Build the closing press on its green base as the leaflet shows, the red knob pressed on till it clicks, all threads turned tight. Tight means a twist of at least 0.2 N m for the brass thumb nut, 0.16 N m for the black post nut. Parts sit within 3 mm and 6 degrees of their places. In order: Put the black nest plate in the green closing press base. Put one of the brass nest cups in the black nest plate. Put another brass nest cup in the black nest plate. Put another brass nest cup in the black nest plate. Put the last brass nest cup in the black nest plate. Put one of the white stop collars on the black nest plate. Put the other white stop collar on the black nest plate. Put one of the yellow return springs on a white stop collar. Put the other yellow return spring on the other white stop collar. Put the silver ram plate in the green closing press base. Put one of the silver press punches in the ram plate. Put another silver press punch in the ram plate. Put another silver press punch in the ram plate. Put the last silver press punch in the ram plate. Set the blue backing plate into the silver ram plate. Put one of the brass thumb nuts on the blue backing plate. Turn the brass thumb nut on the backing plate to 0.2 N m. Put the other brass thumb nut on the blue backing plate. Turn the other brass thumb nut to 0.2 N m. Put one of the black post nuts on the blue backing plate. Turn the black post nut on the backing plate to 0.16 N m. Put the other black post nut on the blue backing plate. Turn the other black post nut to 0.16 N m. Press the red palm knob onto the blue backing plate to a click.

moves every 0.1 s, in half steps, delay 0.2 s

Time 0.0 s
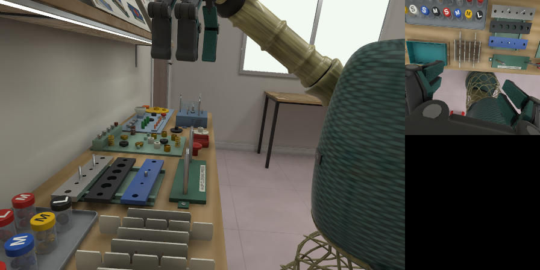C518 R494503340500600501524499597112e515456458

hold
B498500505
B492500519
R502500498 B484499536
B478499550
R504498496 B475499558
B474499561
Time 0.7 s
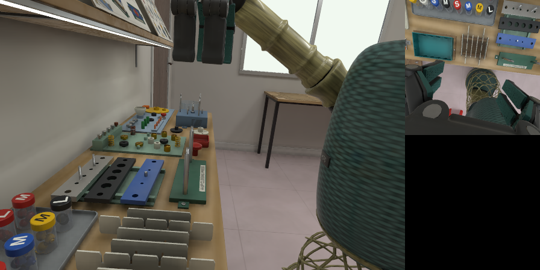C518 R509503323500600501512499599112e514456445

R500500498 B475499557
R502500498 B479499547
R500500502 B485499532
B493500514
R495500505
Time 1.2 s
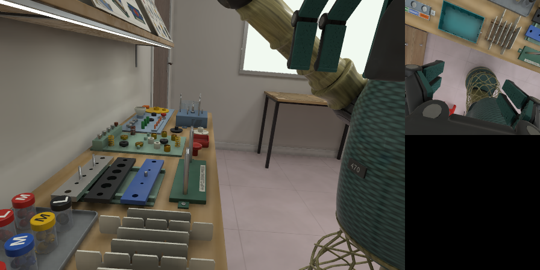C518 R532503301500600501495499600112e517456420

hold
hold
hold
hold
hold
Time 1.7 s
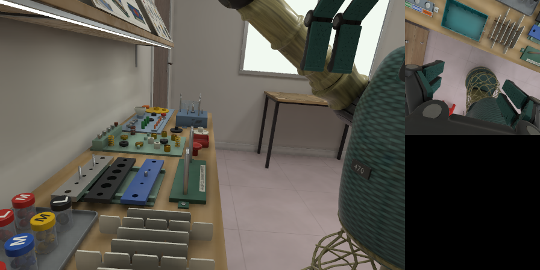C518 R532503302500600501495499600112e517456420

hold
R498500498
R494502497496502501500
R491504495493504503500
R485504492491504505500e493508507
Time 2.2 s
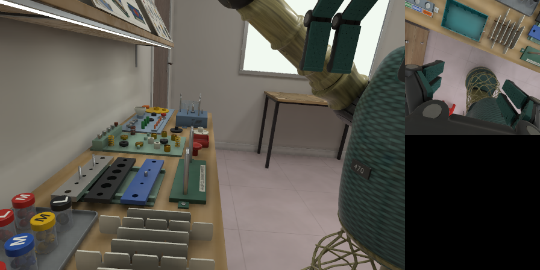C518 R531503301499600499496501600112e517456421

R482504487489506506500e491514509
R476504486487508506500e490514513
R472504484483508507500e489514517
R469504481478508509500e487518520
R465504480478508511500e484522522
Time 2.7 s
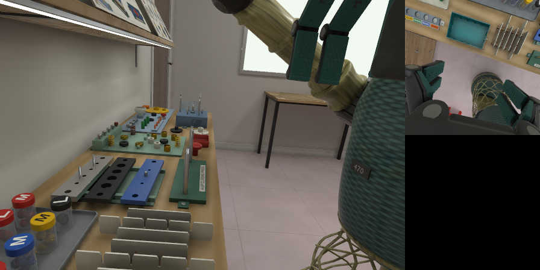C518 R525504298494599488501512599112e514459424

R461502478474510510500e484524524
R459498476472510510500e484526526
R457496475470510512500e482528528
R455492475466510511500e481530531
R455488475464510511500e480534535
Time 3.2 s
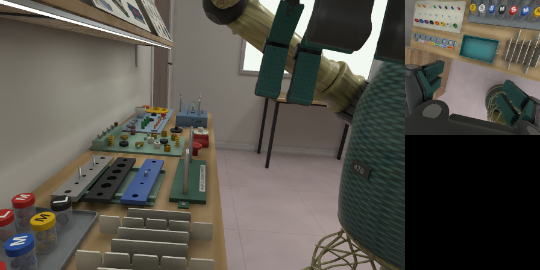C518 R514505292482592466508536593112e510466430

R453482475460510512500e482536536
R455478477458508512500e482540540
R459472479458504512500e482544540
R460466484456502511500e481546542
R464460486454500511500
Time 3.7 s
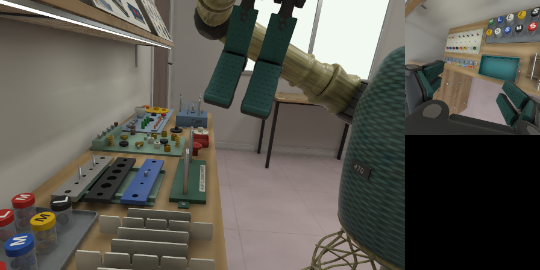C518 R502500285470572437509568573112e505476439

R469452491454498511500
R476446496453496513500e489540545
R482438501453492517500e493534547
R491432507453486519500e495534548
R498428514457482520500e497532546
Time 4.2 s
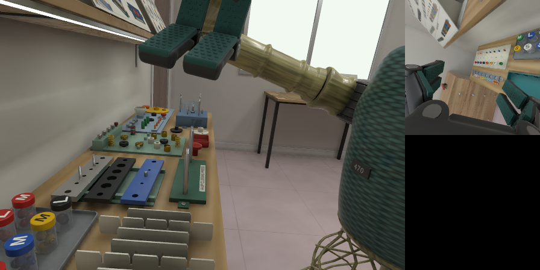C518 R493484283467531411496594534112e502487451

R507426521460480524500e501524549
R518428527463476527500e503518547
R527434533467472529500e505514547
R537446536473470530500e505514545
R547460540481468531500e508508542
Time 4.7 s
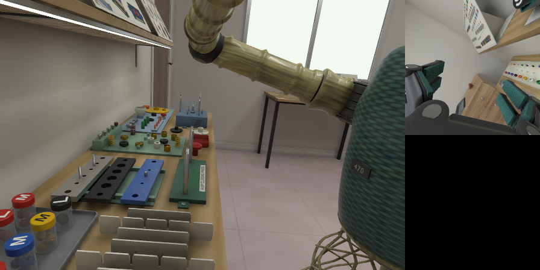C518 R496466289482495402473596500112e502491463

R550474544487466534500
R553490549493464535500e509508544
R555508553499464534500e511506544
R554526555507464533500e512506542
R550540556513466534500e514500541
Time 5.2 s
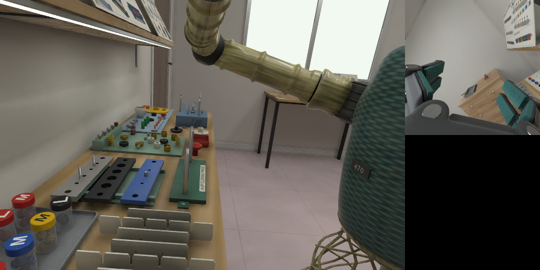C518 R512462303521486403446581477112e505493475

R541556559517468535500e514500539
R533568564523470534500e514502539
R522578566529474533500e515500537
R511586571534478531500e517500537
R501590573538480530500e515500533
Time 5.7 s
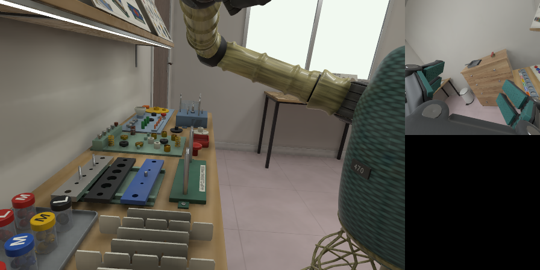C518 R520478319544511411431568474112e509494487

R490592577540484530500e515498531
R480590580542488529500e515498531
R471588583544492527500e516496529
R465582584544496527500e516494527
R460574587545500525500e516496527
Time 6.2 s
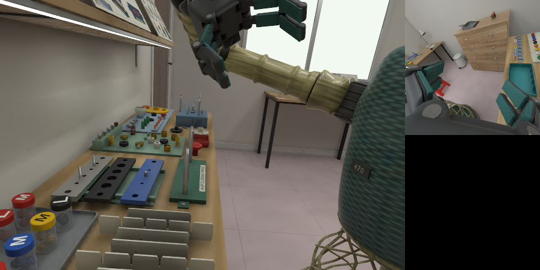C518 R516505343545557431416553489112e513496497

R454568588543502523500e515496523
R452560588543504523500e515494523
R452552588541508523500e513496518
R454544586539510520500e513498520
R455538584538510518500e511500518
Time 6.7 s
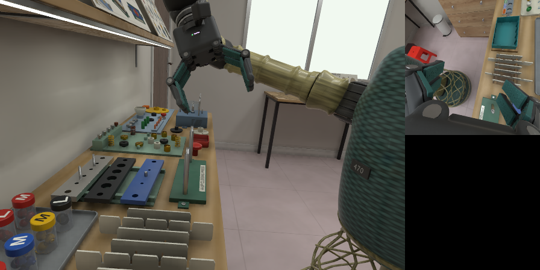C518 R503522367527586456407535510112e518496505

R455530580536510518500e512498516
R460522575532510517500e510496512
R465516569530512515500e510496514
R468512564526512514500e508498511
R471510556524510512500e507498509
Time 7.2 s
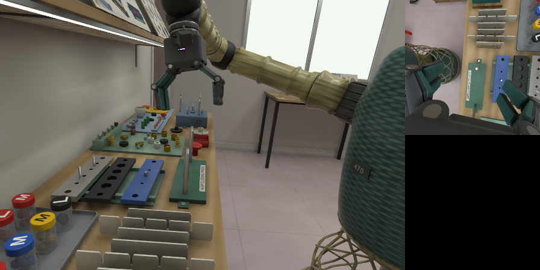C518 R492529388511598482405515527112e521497510

R478506549521510509500e507496507
R481502542517508509500e507500509
R485500534515506508500e503500505
R488502526511506506500e503500505
R491502519508506503500e502502502
